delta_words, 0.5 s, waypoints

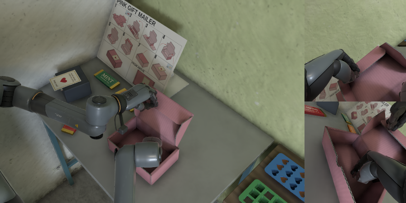R -16 1006 605, 0 100 -1, 13 1 99, 0, tips 14 45 122, 24 49 124, 6 53 124, -13 51 121. L -2 851 728, 44 83 35, -65 56 -52, 0, tips 16 -42 122, 24 -53 125, 6 -53 124, -13 -55 121. Base. Camera 1024, 0 75 66, 100 0 0

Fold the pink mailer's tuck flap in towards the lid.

R down 15 near 3 tipnear 1t506523489i499487494m500494497r500501501 L left 52 up 89 near 42 tipnear 11 ccw 1 tipleft 14 open 62t501535501i503469499m500468500r497471500 B500500500
